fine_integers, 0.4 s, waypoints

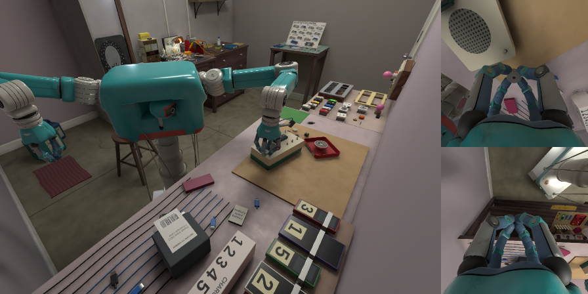R 369 -318 177, 0 0 -100, 3 100 0, 5, tips 0 -9 124, 9 0 124, 0 9 123, -9 0 123. L 415 408 113, 1 -1 -100, 64 76 0, 18, tips 0 15 123, 16 0 122, 0 -16 123, -15 0 122. Base. Camera 984 138 598, -79 13 -60, 18 98 -2
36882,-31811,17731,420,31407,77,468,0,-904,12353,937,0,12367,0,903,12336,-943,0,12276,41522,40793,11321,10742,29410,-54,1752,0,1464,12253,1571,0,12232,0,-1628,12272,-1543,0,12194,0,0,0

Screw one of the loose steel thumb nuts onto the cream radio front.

36872,-31808,17721,424,31408,80,407,0,-875,12342,981,0,12338,0,919,12267,-914,0,12265,40177,42708,11478,-59,31351,-132,254,0,177,11567,-118,0,11317,0,276,11264,125,0,11302,-15,2,-1
